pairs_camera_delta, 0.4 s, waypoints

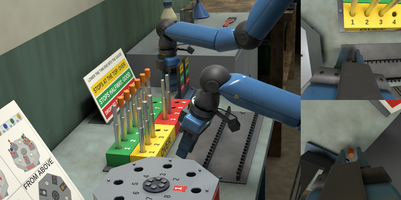R 75 -51 1894, 8 93 37, -42 -31 85, 38. L 91 131 1314, -28 80 54, 49 -36 79, 28. Base. Camera 681, -8 -92 -37

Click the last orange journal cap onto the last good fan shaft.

R: position x=+0 y=+0 z=+0 rotation rx=+0.1 ry=+0.4 rz=+0.3 grip=-38 | L: position x=+0 y=-1 z=+0 rotation rx=+0.0 ry=+0.5 rz=+0.2 | base forward=+0 left=+0 turn_left=+0.0
